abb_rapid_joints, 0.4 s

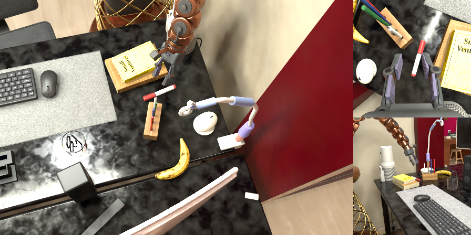R joints -6 13 0 24 -47 12 -73, 656 -64 155, 31 -39 -87, -88 -46 -11, 38. Torso joints 591. Camera 1203 -280 1309, -31 18 -93, 28 96 9
MoveAbsJ [-5.7,13.1,0.0,24.3,-46.7,11.7,-73.1], vmax, fine, tool0;
g_MoveTo 37.9;
Set_torso [590.6];

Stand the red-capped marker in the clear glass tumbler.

MoveAbsJ [-14.6,16.4,2.3,20.8,-38.3,17.3,-66.6], vmax, fine, tool0;
g_MoveTo 34.9;
